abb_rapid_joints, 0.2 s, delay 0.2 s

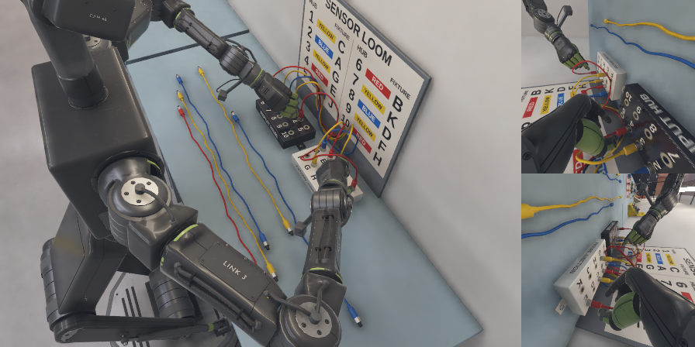R joints 78 63 -98 114 57 -16 -39, 517 -169 89, 76 4 -65, -2 100 3, 11, tips 15 28 124, 15 66 126, 6 42 70, -10 41 64, -22 40 58. L joints 83 54 -103 116 37 -27 -15, 518 123 92, 75 4 -66, -1 100 5, 12, tips 15 -27 124, 15 -66 126, 6 -43 70, -10 -41 63, -22 -40 58. Torso joints 437. Base. Camera 76 -614 896, 26 55 -79, 91 -42 0
T_ROB_R: MoveAbsJ [77.6,63.3,-98.4,114.2,56.9,-16.0,-39.2], vmax, fine, tool0;
T_ROB_R: g_MoveTo 11.3;
T_ROB_R: Set_thumb [14.8,28.0,124.0];
T_ROB_R: Set_index [14.9,66.2,125.6];
T_ROB_R: Set_middle [6.4,42.4,70.4];
T_ROB_R: Set_ring [-9.7,40.8,64.2];
T_ROB_R: Set_little [-21.8,39.6,57.8];
T_ROB_L: MoveAbsJ [83.3,54.2,-103.1,116.5,37.3,-27.1,-15.2], vmax, fine, tool0;
T_ROB_L: g_MoveTo 12.2;
T_ROB_L: Set_thumb [15.0,-27.5,123.9];
T_ROB_L: Set_index [15.2,-66.3,125.6];
T_ROB_L: Set_middle [6.2,-43.1,70.5];
T_ROB_L: Set_ring [-9.6,-40.9,62.5];
T_ROB_L: Set_little [-21.6,-39.7,57.9];
Set_torso [437.0];
Set_base [0.0,0.0,0.0];

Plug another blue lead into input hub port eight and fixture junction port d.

T_ROB_R: MoveAbsJ [95.1,62.3,-107.7,113.6,95.9,-29.8,-70.7], vmax, fine, tool0;
T_ROB_R: g_MoveTo 11.2;
T_ROB_R: Set_thumb [15.1,28.4,124.3];
T_ROB_R: Set_index [14.9,65.9,125.4];
T_ROB_R: Set_middle [6.5,42.4,72.9];
T_ROB_R: Set_ring [-9.7,40.7,65.9];
T_ROB_R: Set_little [-20.7,39.5,59.0];
T_ROB_L: MoveAbsJ [105.9,49.3,-119.8,114.6,79.4,-27.2,-44.8], vmax, fine, tool0;
T_ROB_L: g_MoveTo 11.7;
T_ROB_L: Set_thumb [14.7,-27.7,123.9];
T_ROB_L: Set_index [14.7,-66.3,125.4];
T_ROB_L: Set_middle [6.2,-43.0,73.2];
T_ROB_L: Set_ring [-9.6,-41.0,65.0];
T_ROB_L: Set_little [-21.4,-39.5,58.9];
Set_torso [437.8];
Set_base [-0.1,0.1,0.0];
